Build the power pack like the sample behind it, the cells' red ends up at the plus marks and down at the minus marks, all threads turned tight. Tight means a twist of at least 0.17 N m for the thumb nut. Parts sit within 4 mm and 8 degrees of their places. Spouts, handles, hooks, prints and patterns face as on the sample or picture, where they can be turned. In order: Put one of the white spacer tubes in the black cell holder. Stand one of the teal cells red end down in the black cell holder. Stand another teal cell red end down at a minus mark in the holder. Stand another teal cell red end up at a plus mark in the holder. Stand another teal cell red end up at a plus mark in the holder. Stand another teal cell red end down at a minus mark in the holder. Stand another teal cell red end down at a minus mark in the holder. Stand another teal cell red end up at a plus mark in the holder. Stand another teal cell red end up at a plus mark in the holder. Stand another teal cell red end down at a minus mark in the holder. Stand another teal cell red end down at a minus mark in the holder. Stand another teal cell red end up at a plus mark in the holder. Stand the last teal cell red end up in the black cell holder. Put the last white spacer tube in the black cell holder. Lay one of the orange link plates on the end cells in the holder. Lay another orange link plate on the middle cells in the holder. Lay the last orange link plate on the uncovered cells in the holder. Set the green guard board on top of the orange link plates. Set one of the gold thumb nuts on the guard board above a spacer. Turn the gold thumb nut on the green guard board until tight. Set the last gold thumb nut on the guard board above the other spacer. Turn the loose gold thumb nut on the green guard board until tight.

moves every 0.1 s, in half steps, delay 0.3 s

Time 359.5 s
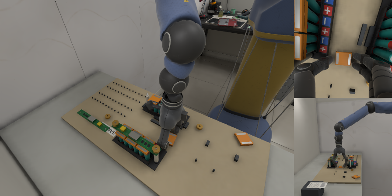C543 R514626334501600501547499588056t500460677i515539678m485539678e513490431

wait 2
Rt500505500i500495500m500495500
hold
Rt500505500i500495500m500495500
Rt500506500i500495500m500495500
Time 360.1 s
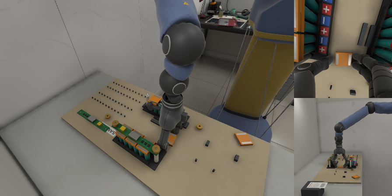C543 R514626334501600500548499588056t500460677i515538678m485539678e513491431

Ri500495500m500495500
R502502503t500506500
Rt500504498i500498499m500499499
Rt500506498i500497499m500497499
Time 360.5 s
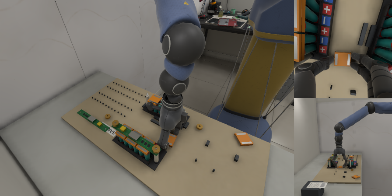C543 R514626334500600500548500588049t500462677i515533678m485533678e513491431

hold
Rt500507499
R502496503i500496499
R502490503
R504478502
R503460500e503480498
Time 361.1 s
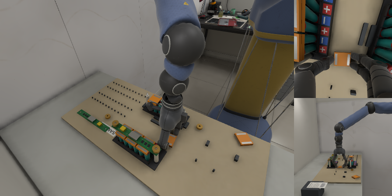C543 R514626334500600500548499588046t500463676i515532678m485532678e513491431

R504450502
R504446505
R500448517500502500500
R499448536500504500500
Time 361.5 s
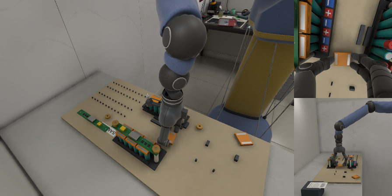C543 R514620334501600500548499588046t500464677i515532678m485532678e513487432

R498448561500506500500
R497452584501510502500
R496458597503512500500e479486590
R495464598502510499500e482490590
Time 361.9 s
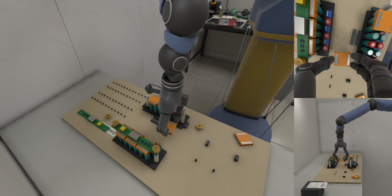C543 R514610339500600500550500587046t500464677i515532678m485532678e511483438

R497480584502508499500e485500578
R498504561502508499500
R500518534
R501520514
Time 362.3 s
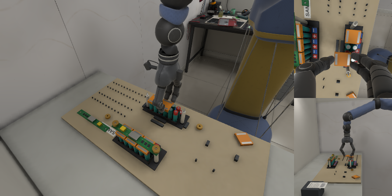C543 R512602359500600500556500583046t500464677i515532678m485532678e506479458

R502514503
hold
hold
hold
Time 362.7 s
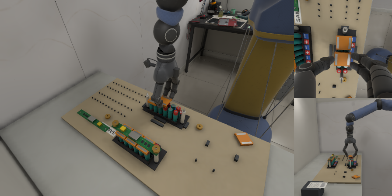C543 R512606366501600500558499581046t500464677i515532678m485532678e505482466

hold
hold
hold
hold
R503498500
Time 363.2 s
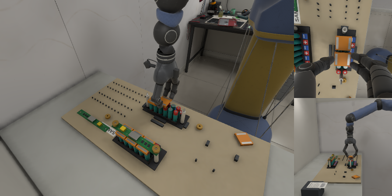C543 R512607366501600501558499581046t500464677i515532678m485532678e505482466

R503500500502500499500
R504502502
R503504500
R501506502
R503508500
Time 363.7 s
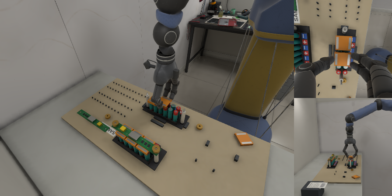C543 R512607366501600501558498581046t500464677i515532678m485532678e505482465

R504506502
R503504500
hold
R503498500
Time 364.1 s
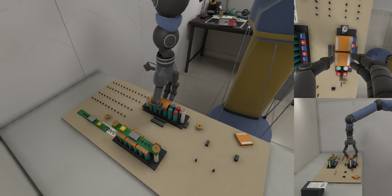C543 R512609366501600501558498581046t500464677i515532678m485532678e505483465

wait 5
Rt500502500i500498500m500498500
Rt500499500i500499500m500499500
Rt500499500i500502500m500502500
Rt500497500i500503500m500503500
Rt500497500i500504500m500504500
Rt500495500i500507500m500507500
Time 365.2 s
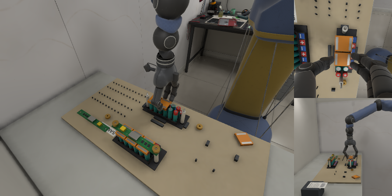C543 R512610366501600501558498581047t500463677i515533678m485533678e505484465

Rt500497500
hold
hold
hold
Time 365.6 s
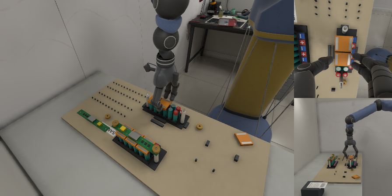C543 R512610366501600501558498581057t500459677i515538678m485538678e505484465

R504494499
R507486500
R520480493501496502500
R538480485501490502500
R560486474498484501500e509488464
R577496464498480501500e511490450
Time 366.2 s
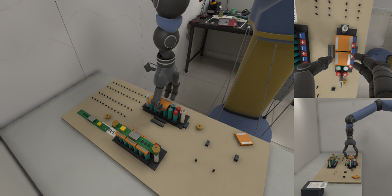C543 R512609366501600501558498581060t500458677i515541678m485541678e505483465

R589506460500476500500e513498436
R592512460500476500500e515502432
R593514457499476498500e517506431
R591514458499476498500e520506429
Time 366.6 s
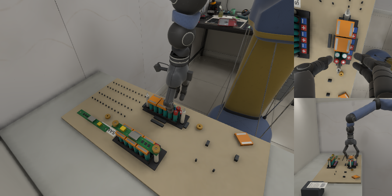C543 R524607360500600501549499587060t500458677i515541678m485541678e506480457

R592516460499476498500e523506426
R593516457500476500500
R593518457500476500500
R594518459499476498500
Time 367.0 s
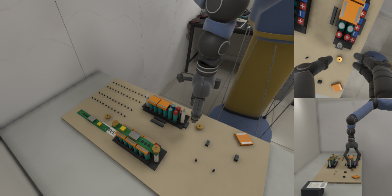C543 R543611351500600501532499595060t500458677i515541678m485541678e510480442

R592516460497476500500e533512426
R592516460497476500500e536508427
R585518463500478500500e537512429
R569520469500482500500e534518438
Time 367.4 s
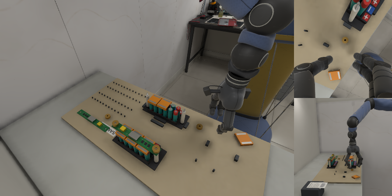C543 R563615341500600502515499599060t500458677i515541678m485541678e517482425

R551516478499488498500e524518458
R529512489499494498500e510514480
R512506496
hold
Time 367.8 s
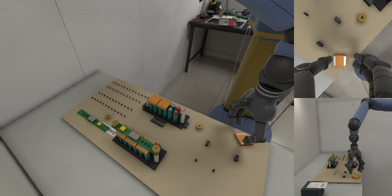C543 R580619333499600501498499600060t500458677i515541678m485541678e525483408

hold
hold
hold
hold
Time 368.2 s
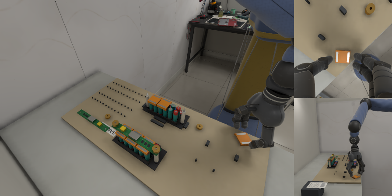C543 R584622331500600501496499600060t500458677i515541678m485541678e527485405

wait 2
R503500500498498501500
R503504500
R503508500
R502514499
R502516499
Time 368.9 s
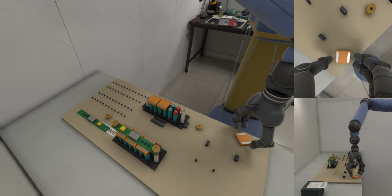C543 R584622331500600500495500600060t500458677i515541678m485541678e527485406

R503514500
R504508502
R503504500
hold
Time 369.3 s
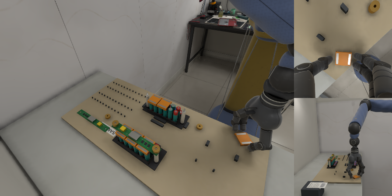C543 R584626331499600500495500600060t500458677i515541678m485541678e527487405

Rt500499500
hold
hold
Rt500508500i500492500m500492500
Rt500502500i500499500m500499500
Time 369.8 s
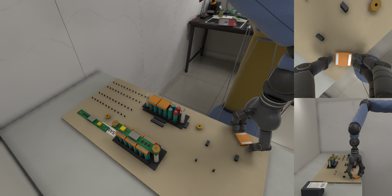C543 R584626331500600500495500600060t500458677i515541678m485541678e527488404

Rt500505499i500496499m500496499
R502502503t500506499i500496499m500495499
R502502503
hold
R502498503t500505499i500498500m500496500
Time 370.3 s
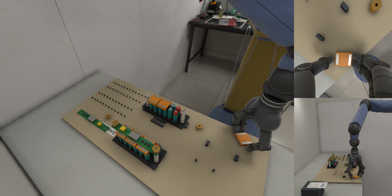C543 R584626330500600500495500600055t500461676i515538678m485539678e527488404

R500492503i500498500m500496500
R489480505500504500500t500504500i500497500m500496500
R473466514500510500500
R453458524500516500500i500497500
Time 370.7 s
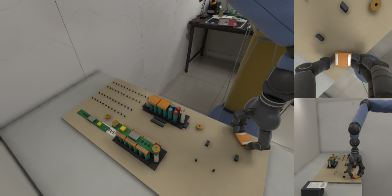C543 R584626331500600500495500600047t500465676i515535677m485535678e527488405

R432456532502520499500t500505499i500496499m500496499e469480560
R420454536502524499500e464476573
R415454540501528502500e463480579
R415454540501528502500i500497500m500496500e468486575
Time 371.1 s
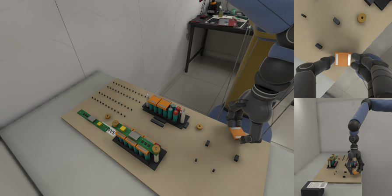C543 R573618335500600500506500600046t500465677i515534678m485535678e521483415

R415456540501528502500e469488577
R414454538500528500500e474488576
R415456540500526500500
R412456539501528502500
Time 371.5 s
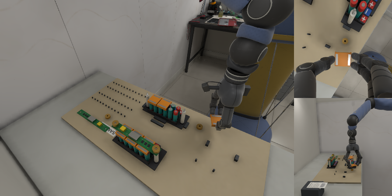C543 R557610343500600500524500597046t500465676i515534678m485534678e515480429

R413460541503528500500
R417470536501526502500e487496557
R428486533501524502500
R446506524501518502500
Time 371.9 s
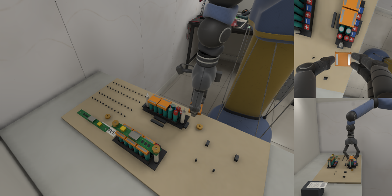C543 R537601352501600500544500590046t500465676i515534678m485534678e509477446

R470530517501510502500
R488538507
R498528501
R503514500
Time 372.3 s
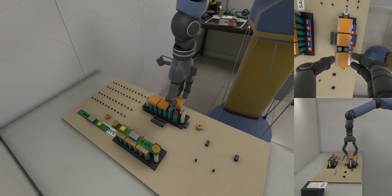C543 R522602359501600501558499582046t500465676i515534678m485534678e507479458

R504502502
hold
hold
hold
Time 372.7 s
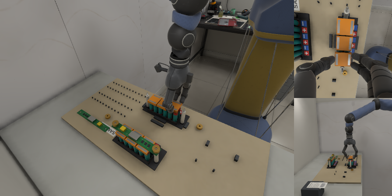C543 R521607359500600501558499581046t500465676i515534678m485534678e506481457

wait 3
R503498500499504498500
R502500499499508498500
R502502499500506500500
R503504500
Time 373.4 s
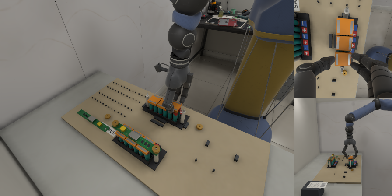C543 R522607359500600501558499582046t500465676i515534678m485534678e506481457

R503506500
R503508500
R503508500
R501506502
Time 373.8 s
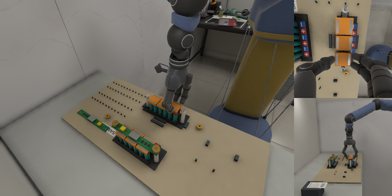C543 R522608358501600501561499579046t500465676i515534678m485534678e506482457

hold
R503498500
hold
hold
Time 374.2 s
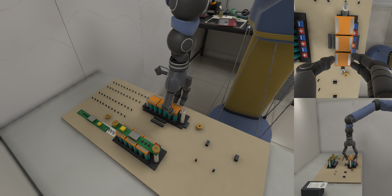C543 R521610359501600501561499579046t500465676i515534678m485534678e506483457

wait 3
Rt500502500i500498500m500498500
Rt500499500i500499500m500499500
Rt500498500i500502500m500502500
Rt500497500i500503500m500503500
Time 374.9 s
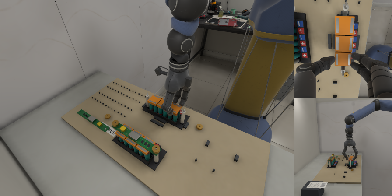C543 R521610358501600501561499579047t500464677i515534678m485535678e506483457

Rt500497500i500505500m500504500
Rt500496500m500504500
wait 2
R503490500i500501500
R501480502e501490502
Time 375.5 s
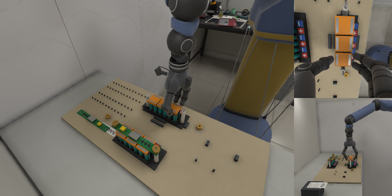C543 R521610358501600501561499579054t500461677i515538678m485538678e506484457

R492470503
R477464502
R452470503
R425482503
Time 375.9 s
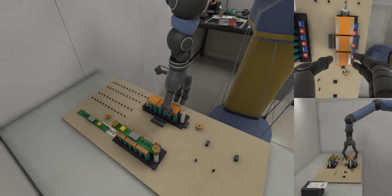C543 R521609358501600501561499579057t500460677i515539678m485540678e506482457

R409496504
R399504504500498500500e498508501
R398508505e500508493
R399510504e501510487
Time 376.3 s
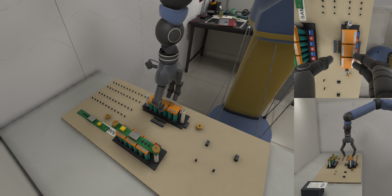C543 R511603359501600501561499579057t500460677i515539678m485540678e506481460

R402514505e501514482
R402518505e502516476
R401520503498498504500
R399522504
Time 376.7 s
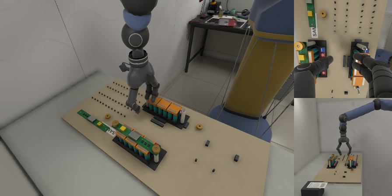C543 R488606360502600501560498580057t500460677i515539678m485540678e506482459

R402522505e504538458
R401522503e505552452
R401522503e509550441
R402524505500498503500
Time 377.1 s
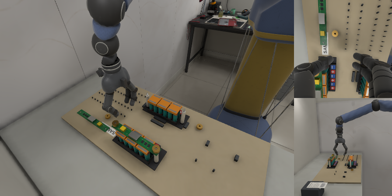C543 R466611361502600501559498581057t500460677i515539678m485540678e506485454

R411522503
R424522504
R445518503
R471512501e518552447
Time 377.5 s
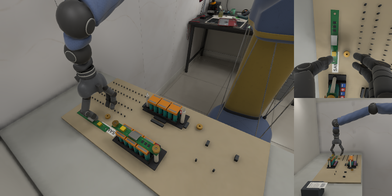C543 R443616362502600501559498581057t500460677i515539678m485540678e508494443

R491506501e512542466
R501502502500500503500
hold
hold
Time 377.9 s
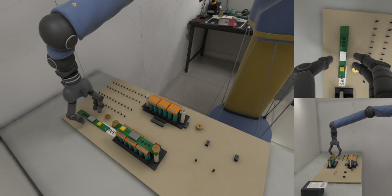C543 R430621362502600501558499581057t500460677i515539678m485540678e512502431

hold
hold
hold
hold
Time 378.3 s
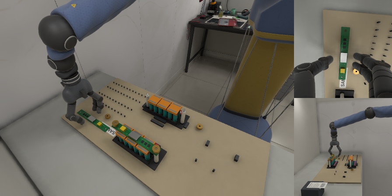C543 R429622362501600500558499581057t500460677i515539678m485540678e512504431

hold
hold
R506496505
hold
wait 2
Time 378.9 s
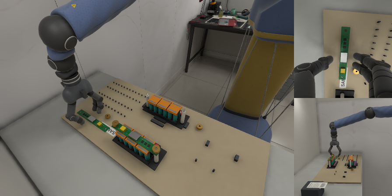C543 R430622362501600500558499581057t500460677i515539678m485540678e512504431

R505498504t500508500i500491500m500491500
R506502505t500502500i500499500m500498500
R506508505t500505499i500496499m500496499
R506512505t500505500i500495500m500494500
R508514504t500505500i500495500m500495500
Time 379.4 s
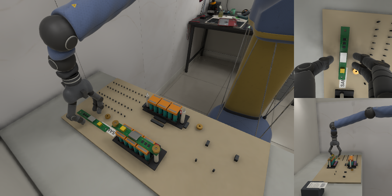C543 R430622362501600500558499581050t500463677i515536678m485536678e512503431

R505512504t500504500i500496500m500495500
R505506504t500500501i500499500m500499500
R505502504t500503499i500497499m500497499
Rt500502500i500497500m500497500
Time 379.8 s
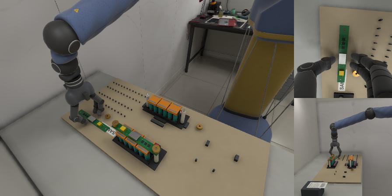C543 R430626363501600501558499581040t500468676i515531678m485531678e511505432

Ri500499500m500498500
Rt500504499i500498499m500497499
Rt500505499i500497499m500497499
Ri500497500
Rm500498500
